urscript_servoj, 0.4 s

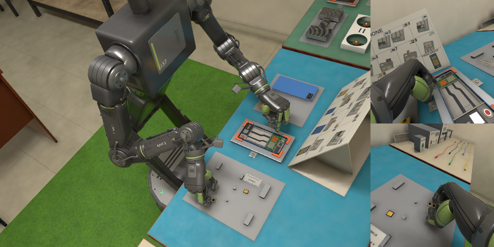R joints -2 18 -18 126 -25 -103 100, 400 -278 22, 40 6 -91, 18 -98 1, 11, tips 17 28 106, 17 65 107, 6 43 75, -10 40 66, -22 39 60. L joints 9 21 -33 117 3 -53 43, 473 47 46, 32 -37 -87, -92 9 -37, 0, tips 21 -44 80, 18 -48 124, 6 -44 74, -10 -40 66, -22 -39 59. Torso joints 465. Base. Camera 750 -620 1010, -47 43 -77, 81 56 -18
servoj([-0.0320, 0.3144, -0.3122, 2.2074, -0.4444, -1.7993, 1.7374]) # right
rq_move(226) # right
set_thumb([0.017, 0.028, 0.106]) # right
set_index([0.017, 0.065, 0.107]) # right
set_middle([0.006, 0.043, 0.075]) # right
set_ring([-0.010, 0.040, 0.066]) # right
set_little([-0.022, 0.039, 0.060]) # right
servoj([0.1561, 0.3652, -0.5827, 2.0441, 0.0606, -0.9195, 0.7473]) # left
rq_move(255) # left
set_thumb([0.021, -0.044, 0.080]) # left
set_index([0.018, -0.048, 0.124]) # left
set_middle([0.006, -0.044, 0.074]) # left
set_ring([-0.010, -0.040, 0.066]) # left
set_little([-0.022, -0.039, 0.059]) # left
set_torso([0.465])
set_base([0.000, 0.000, 0.0000])

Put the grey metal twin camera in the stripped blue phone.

servoj([-0.0360, 0.3138, -0.3062, 2.2034, -0.4404, -1.7938, 1.7414]) # right
set_little([-0.021, 0.039, 0.060]) # right
servoj([0.1523, 0.3809, -0.5741, 2.0574, 0.0740, -0.9211, 0.7464]) # left
set_index([0.017, -0.048, 0.124]) # left
set_middle([0.006, -0.043, 0.074]) # left
set_little([-0.022, -0.038, 0.060]) # left
